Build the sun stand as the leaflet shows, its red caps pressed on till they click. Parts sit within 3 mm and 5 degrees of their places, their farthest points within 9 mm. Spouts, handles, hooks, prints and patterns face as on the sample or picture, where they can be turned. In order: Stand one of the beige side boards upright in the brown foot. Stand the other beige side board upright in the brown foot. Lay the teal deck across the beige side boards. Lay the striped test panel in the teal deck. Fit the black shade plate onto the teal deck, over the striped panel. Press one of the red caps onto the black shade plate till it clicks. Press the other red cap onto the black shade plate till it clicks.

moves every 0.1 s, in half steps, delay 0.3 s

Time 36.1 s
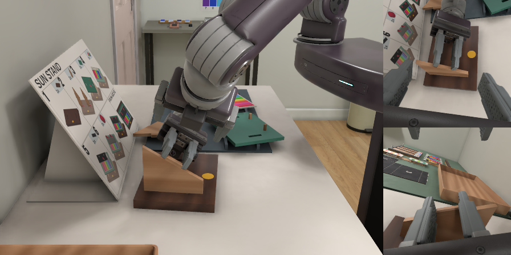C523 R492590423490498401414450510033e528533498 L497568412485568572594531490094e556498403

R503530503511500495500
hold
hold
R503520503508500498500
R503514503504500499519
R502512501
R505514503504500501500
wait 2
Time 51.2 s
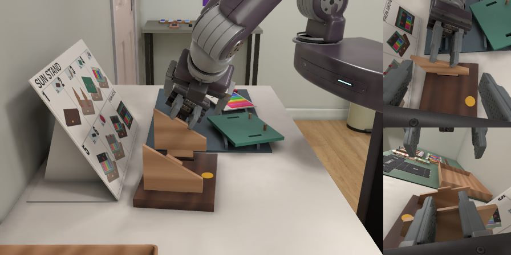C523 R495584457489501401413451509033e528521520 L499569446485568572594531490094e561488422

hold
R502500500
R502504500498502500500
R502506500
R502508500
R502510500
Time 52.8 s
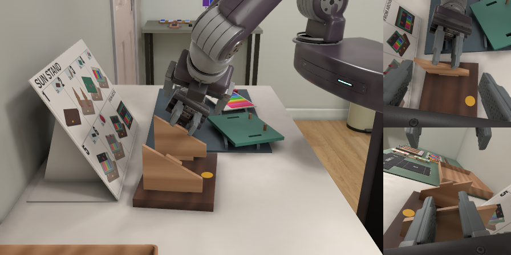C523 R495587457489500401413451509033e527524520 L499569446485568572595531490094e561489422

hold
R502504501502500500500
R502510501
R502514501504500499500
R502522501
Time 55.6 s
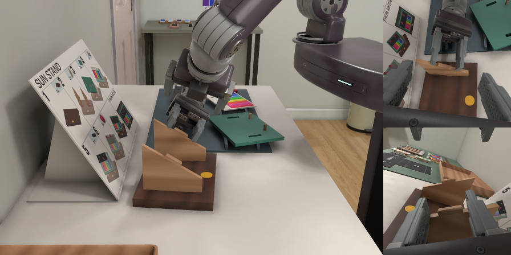C523 R496590458490499401413451510052e527527521 L499568446485568572594531490094e561488422

R507454527
R504462517
R502478510
hold
hold
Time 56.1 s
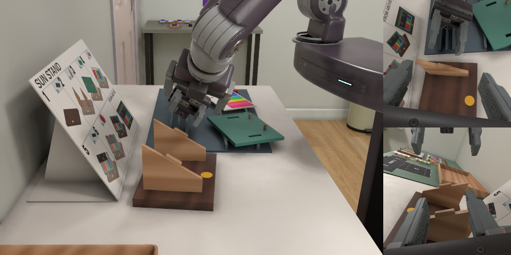C523 R496582466489499401413451510052e528518526 L499568446485568572594531490094e561488422

hold
hold
hold
R504498499
hold
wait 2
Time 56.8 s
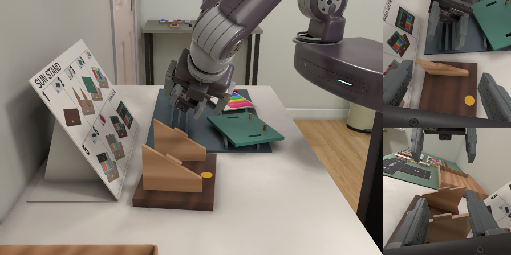C523 R497580467490499401413451510052e528517526 L499568446485568572594531490094e561488422

R508500500508502508540
R516500498517504518540
R522498497526506529536
R526496496531508536500
R528498495536508538500
R530498497538506538500
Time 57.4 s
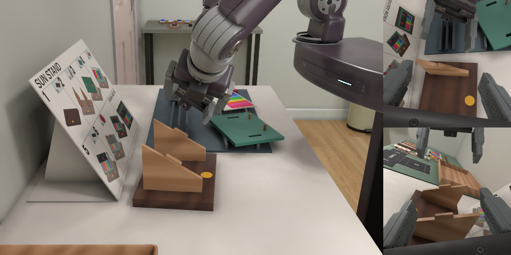C523 R499580466486508401420440506094e532511526 L499568446485568572595531490094e561488422

R530498497538502538500
R530500497540498536500
R531500499542496535500
R531500499543494533500
R531502499543492531500
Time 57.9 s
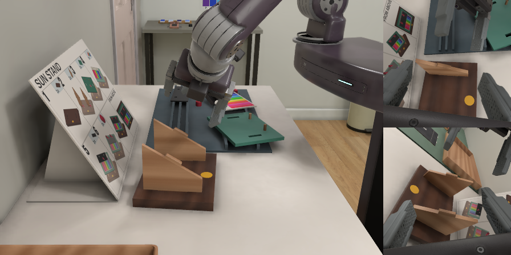C523 R506580465475534409445418484094e545496522 L499568446485568572595531490094e561489422

R531502501544490528500
R532502503546486526500
R531502501545484524500
R531504501547480521500
R533504502546478518500
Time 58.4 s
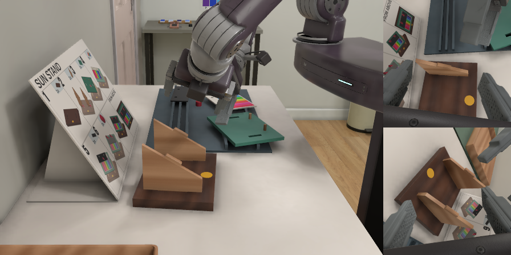C523 R514581466469560426471420447094e559484519 L499568446485568572594531490094e561489422

R534504504545476516500
R532504504546474511500
R532504506546472509500
R532504506545470505500
R532506506544468502500
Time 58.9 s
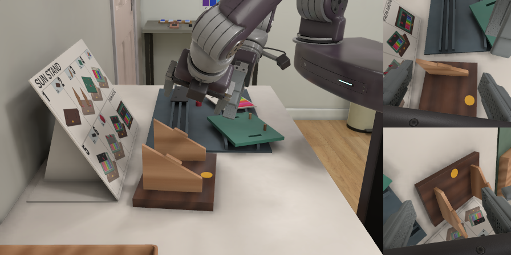C523 R522583466471581450497446416094e565474515 L499568446485568572594531490094e561489422

R531506507541466500500
R526506506534470498500
R524506506528474495500
R522504505525478494500
R520502505523478494500e476486454
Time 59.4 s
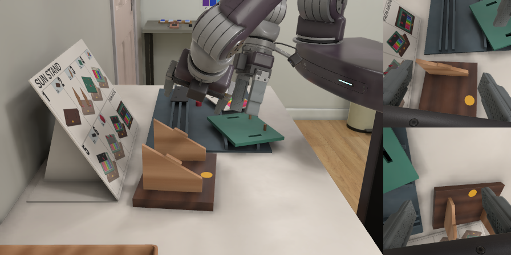C523 R530584468480595476524481405094e562466504 L499569446485568572594531490094e561489422

R518502506523476492500
R522502507524472490500
R523506509524470488500
R525504508525468484500
R527504510528464479500
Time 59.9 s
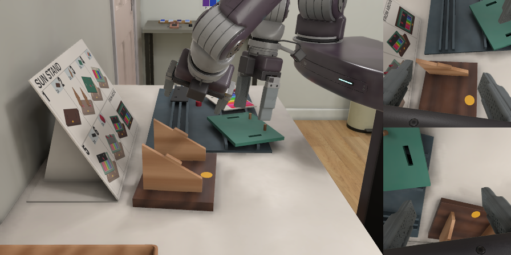C523 R535585470490599494544500410094e556462492 L499569446485568572594531490094e561488422

R530502511529460476500
R528502514529460474500
R527504516526462471500
R530506519523464470500
R536510528518468471500
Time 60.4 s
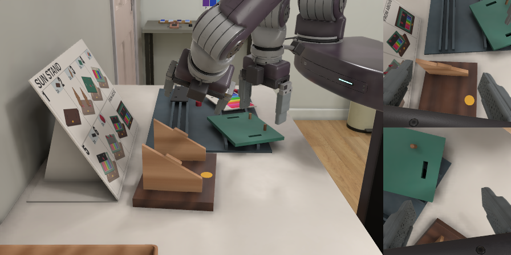C523 R542586473506598518572508431094e555466486 L499568446485568572594531490094e561488422

R537514542515474476500
R525522568509486487500
R508526584
R494520576500500500500
R487510555
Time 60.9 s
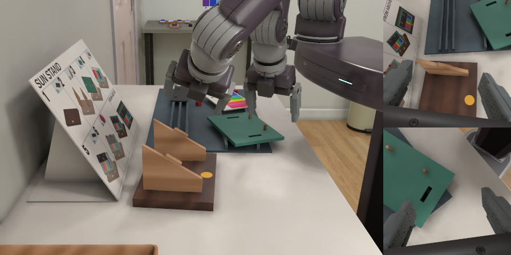C523 R549590482521591537588500452094e551472481 L499568446485568572594531490094e561488422

R490504527
R496500509
hold
hold
hold
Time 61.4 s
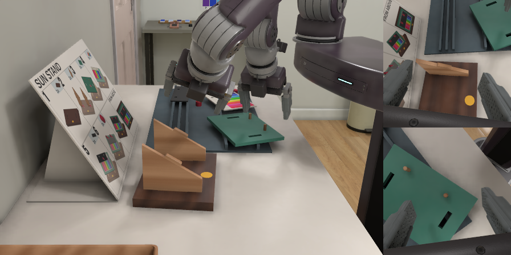C523 R547593494521591537588499452094e546473485 L499569446485568572594531490094e561488422

hold
R500500502
hold
R500498502
R500498502
hold
R500500502500500500460e504504507
R504510509500500500460
R509526520502500500460
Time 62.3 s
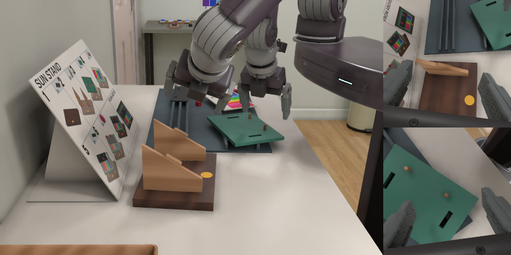C523 R547593494521591537588499452094e546473485 L499569446485568572594531490094e561488422

R510534522
R506538515
R503534505
R503528503
R502518501
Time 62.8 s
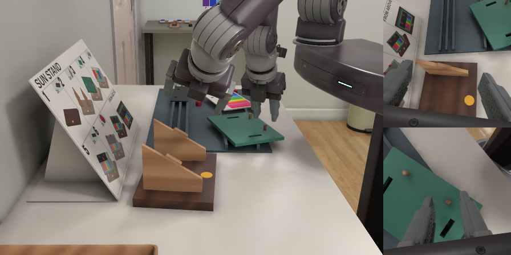C523 R548598497521590538588500452036e543478483 L499568446485568572594531490094e561489422

hold
hold
R500498502500500500464
hold
hold
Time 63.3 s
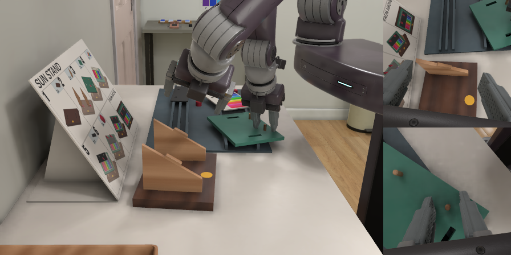C523 R549604498521590538588500452036e542482481 L499568446485568572594531490094e561489422

hold
hold
R502486500
R502468500
R502454501
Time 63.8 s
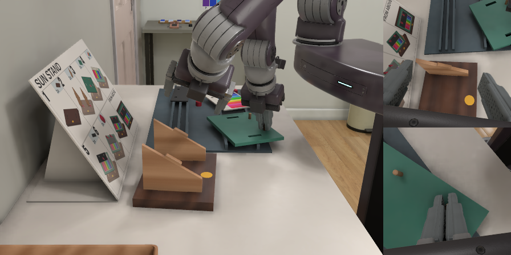C523 R548604498521590538588500452007e541482481 L499569446485568572594531490094e561489422

R500450502
R500462502
hold
R502496501
hold
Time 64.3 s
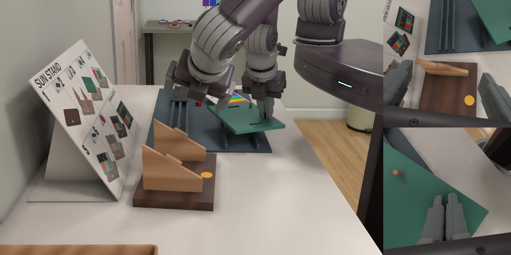C523 R548594497521590537588499452007e546474486 L499568446485568572594531490094e561489422

hold
hold
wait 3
R498492499502490501500 L495494495500492492500
R491486496507476502500 L485490487500482482500
R482480492511462501500 L476486477499474469500
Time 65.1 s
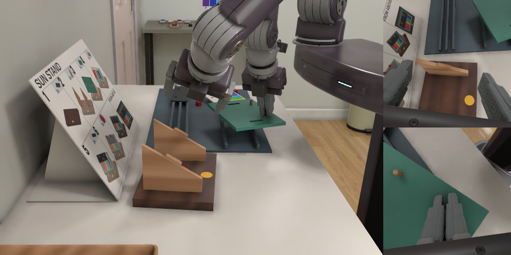C523 R549594498521590538588499452007e546473486 L499569446485568572594531490094e561489422

R477476489513454501500 L470484472499468463500
R469472485515448502500 L466482471500462459500
R467472481515448502500 L466482471498462459500
R462472479515448502500 L466480469498462459500
R459472477513448503500 L468480471498462459500
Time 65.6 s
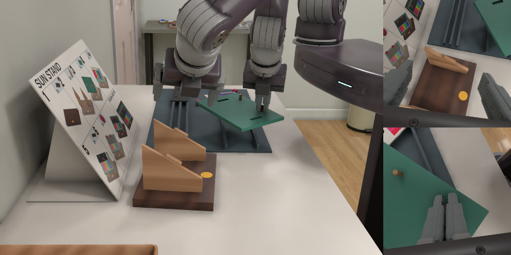C523 R543589495505586550599503484007e552472483 L492565440488572568599504514094e557489420

R456474474513446503500 L466482471500462459500
R453474468515446502500 L466482471500462459500
R451474467515448502500 L468482471498462459500
R450476465514448505500 L469480475499464461500
R450476465514448505500 L474484480498470467500
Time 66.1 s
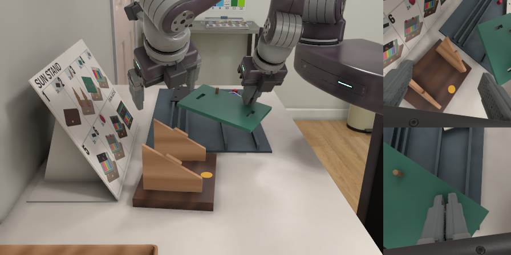C523 R532582488478579557595503532007e558472479 L483561432494576565583468545094e548494416

R450478463515448502500 L482488486499478478500
R449480461515448502500 L492494494499488488500
R447480460513446503500
R449482461513446503500
R449484461513448503500 L501496504500500502500
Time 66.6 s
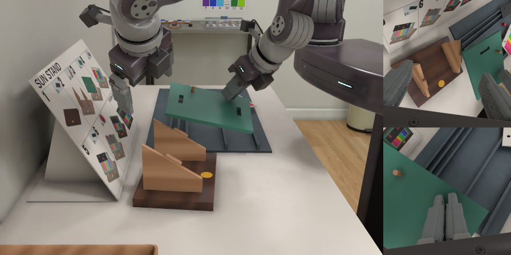C523 R518576478451572550569497572007e560473477 L477557426499578563560450563094e542502413

R451486461513448503500
R453488460513446503500
R456490463513446503500 L503500503
R458492465513448503500
R463494466513448501500 L503498503
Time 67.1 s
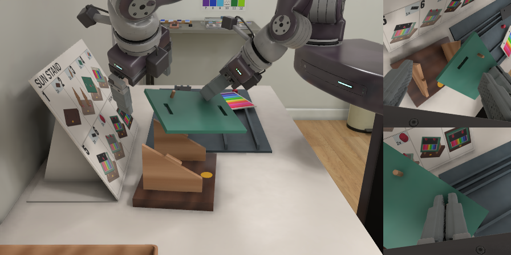C523 R504573467431566530528487595007e559473477 L477557426498577563560450563094e542502413

R465498467513446501500
R468502471513446501500
R472504472513448503500
R478506477513448503500
R483510480513450501500
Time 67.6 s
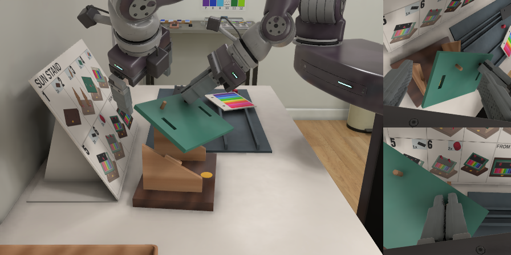C523 R494572457422563501481475595007e555473481 L477557426498577563560450563094e542502413

R483520490508462500500
R483526496504478499500
R488520503502490500500
R497508503
hold
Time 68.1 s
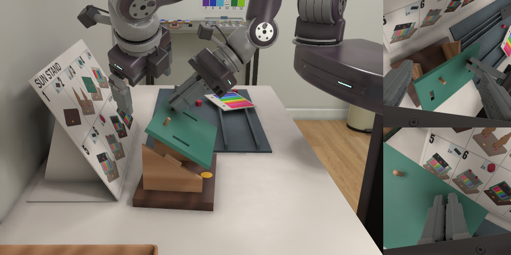C523 R488576452425563479449466579007e548475483 L477557426498577563560450563094e542502413

hold
hold
hold
hold
R501496504
hold
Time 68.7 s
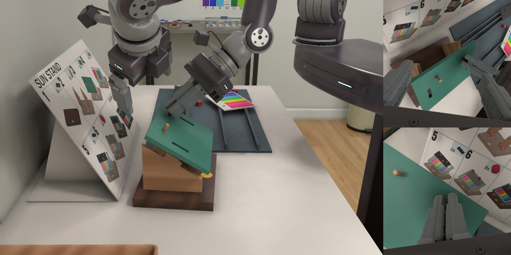C523 R487578452426563478448466578007e547476483 L477558426498577563560450563094e542502413

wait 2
R499504504
R498512507498500499500
R496514509
R496512509
R499506504
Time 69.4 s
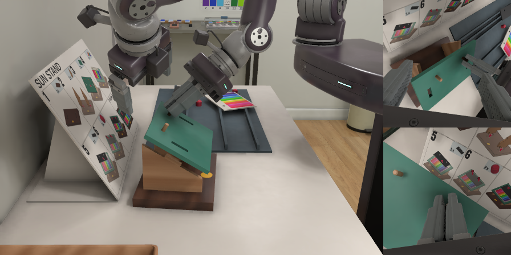C523 R487578452426563478448466578007e546477483 L477557426498577563560450563094e542502413

R500502502
hold
hold
hold
R499498502500502498500
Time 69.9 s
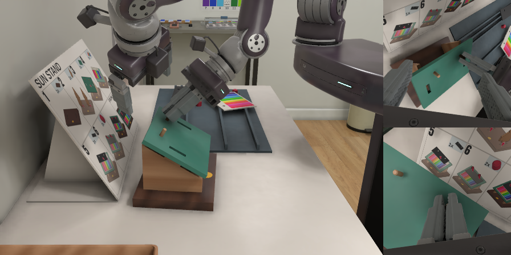C523 R486581453426563478448467578007e545478483 L477557426498577563560450563094e542502413

R497500503
R497504503
R499506502
R500506502
R500506502
R500508502
